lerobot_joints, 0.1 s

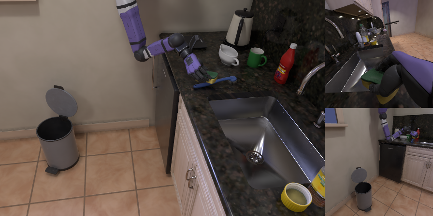R joints 42 13 120 45 -66 28, 368 -447 1028, 74 -24 -63, -27 -96 6, 37, tips 16 13 123, 21 67 123, 4 64 124, -13 61 121, -28 59 108. Torso joints 267. Camera -88 -1477 1757, 17 74 -65, 98 -18 5
{"j1.pos": 41.5, "j2.pos": 13.0, "j3.pos": 120.3, "j4.pos": 45.5, "j5.pos": -65.8, "j6.pos": 27.9, "grip.pos": 40, "thumb_x.pos": 15.5, "thumb_y.pos": 13.3, "thumb_z.pos": 122.7, "index_x.pos": 21.2, "index_y.pos": 66.8, "index_z.pos": 123.3, "middle_x.pos": 4.0, "middle_y.pos": 64.3, "middle_z.pos": 124.2, "ring_x.pos": -13.4, "ring_y.pos": 60.6, "ring_z.pos": 120.8, "little_x.pos": -28.0, "little_y.pos": 59.4, "little_z.pos": 107.8, "t1.pos": 267.2}

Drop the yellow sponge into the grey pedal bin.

{"j1.pos": 43.8, "j2.pos": 7.9, "j3.pos": 125.4, "j4.pos": 51.3, "j5.pos": -64.2, "j6.pos": 25.8, "grip.pos": 24, "thumb_x.pos": 14.7, "thumb_y.pos": 22.9, "thumb_z.pos": 121.6, "index_x.pos": 21.0, "index_y.pos": 63.6, "index_z.pos": 122.9, "middle_x.pos": 4.5, "middle_y.pos": 58.8, "middle_z.pos": 122.6, "ring_x.pos": -12.8, "ring_y.pos": 56.6, "ring_z.pos": 119.6, "little_x.pos": -28.0, "little_y.pos": 59.0, "little_z.pos": 107.6, "t1.pos": 267.2}
